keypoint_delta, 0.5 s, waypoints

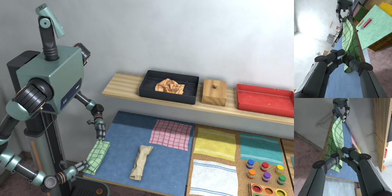R -315 1149 1001, 64 23 74, 45 -88 -11, 0, tips 0 -7 146, 12 4 148, -12 1 146. L -265 1149 1214, 23 24 -94, -46 88 11, 0, tips 0 5 146, 12 -4 147, -12 -2 147. Base. Camera 1975, 1 56 83, 100 -2 0

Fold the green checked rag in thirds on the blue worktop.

R501491487497507501503495499t500492500i500509499m500514500 L506492511499504500503495499t500509500i500491500m500488499 B500500500
